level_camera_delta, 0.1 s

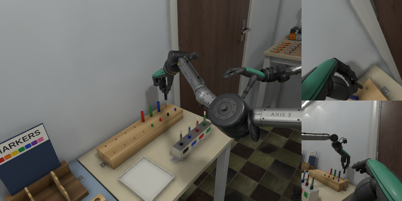R 327 469 856, -78 53 -34, -62 -70 36, 96, tips 15 -12 123, 21 106 124, 4 106 125, -13 107 122, -28 104 102. L 23 467 871, -4 100 6, 55 7 -83, 4, tips 15 -37 124, 24 -58 126, 6 -54 125, -10 -41 59, -22 -41 53. Base. Camera 610, -5 51 86, 100 10 0

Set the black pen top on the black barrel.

R500500500t500500500i500500500r500500500 L504481468500503500496t501493498i499505498m500503498r500499499l500500500 B500500500
